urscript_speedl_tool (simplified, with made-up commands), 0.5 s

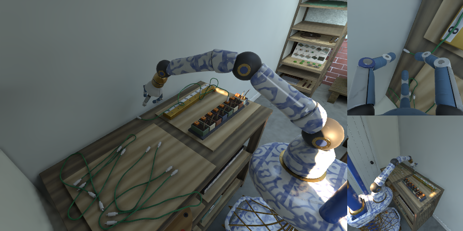R -152 555 824, -42 85 33, 48 51 -71, 49, tips 0 -32 147, 28 16 147, -28 16 147. Base. Camera 1537, -2 63 78, 100 3 0

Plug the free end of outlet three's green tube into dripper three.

speedl(in_tool([-0.038, 0.065, 0.135, 0.10, -0.02, -0.48]), a=5)
rq_move(167)
set_thumb([0.000, 0.000, 0.000])
set_index([0.000, 0.000, 0.000])
set_middle([0.000, 0.000, 0.000])
set_base([0.000, 0.000, 0.000])
